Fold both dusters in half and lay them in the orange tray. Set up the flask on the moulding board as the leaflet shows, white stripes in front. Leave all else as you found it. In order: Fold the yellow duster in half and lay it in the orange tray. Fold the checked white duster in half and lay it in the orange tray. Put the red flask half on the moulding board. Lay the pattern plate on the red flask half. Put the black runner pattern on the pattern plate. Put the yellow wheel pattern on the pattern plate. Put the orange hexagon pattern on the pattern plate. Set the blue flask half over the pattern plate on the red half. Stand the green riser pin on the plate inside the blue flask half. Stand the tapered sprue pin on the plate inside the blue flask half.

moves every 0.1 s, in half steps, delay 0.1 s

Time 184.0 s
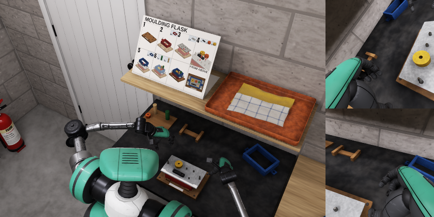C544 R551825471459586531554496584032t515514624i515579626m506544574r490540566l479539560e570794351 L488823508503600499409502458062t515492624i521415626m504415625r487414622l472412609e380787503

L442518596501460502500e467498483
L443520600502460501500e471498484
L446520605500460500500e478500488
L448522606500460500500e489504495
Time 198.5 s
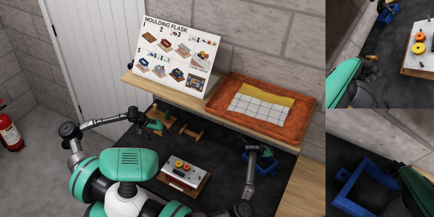C544 R615843496499600500581501559096t515485622i521629608m504625613r487621612l473600604e567803401 L481814511500600499402500480054t515487624i521419625m504419625r487419622l473417609e375786501

Rt500507502i500498502m500499501l499510494
R499510498499502504500t500520504i499492504m500495501r500498501l499517487
Rt501533504i499487507m500492503r500496502
Rt501528504i500490505m500494502r500497501
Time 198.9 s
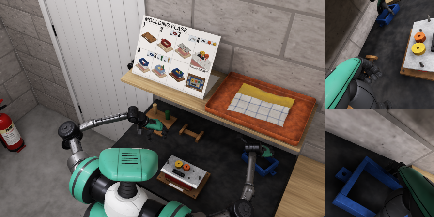C544 R614844496498600500581501559096t515491624i521626610m504623614r487621613l472608600e567803401 L481814511500600499402500480054t515487624i521419625m504419625r487419622l473417609e375786501

Rt501522503i500495503r501496502
Ri500493503m500494502r501494503l499503497
Rt500523502
Rt500524502m500493502
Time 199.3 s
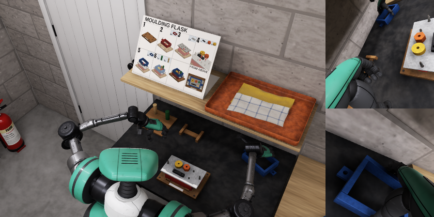C544 R614844496497600500581502559096t515497625i521622612m504622614r487622612l472615594e567803401 L481814511500600499402500480054t515487624i521419625m504419625r487419622l473417609e375786501

Rt500525502i500492504
Rt499524503i500491505m500492503r501493503
R500498500t499525503i500490505r501492503
R500490500m501491503
